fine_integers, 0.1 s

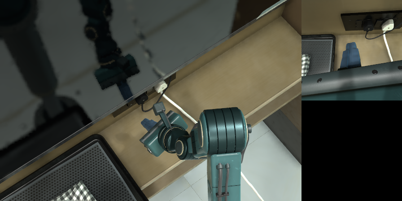R 408 233 891, 47 55 -69, 81 -58 9, 0. Camera -93 114 2117, 42 9 -90, 17 -98 -2
40847,23255,89109,-23338,-12502,-10622,0

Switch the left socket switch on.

42362,24428,87141,-23467,-10651,-11381,0
